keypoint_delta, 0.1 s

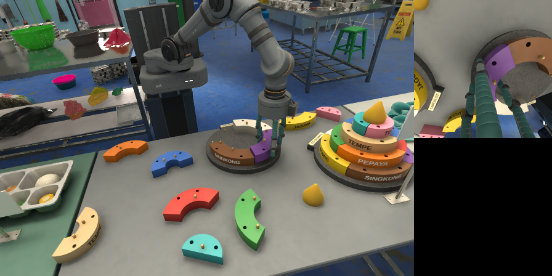R 175 526 670, -1 100 2, -89 0 -45, 67. Base. Camera 582, -6 57 82, 99 10 0

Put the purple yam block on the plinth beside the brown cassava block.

R499507500492500497509500505 B500500500
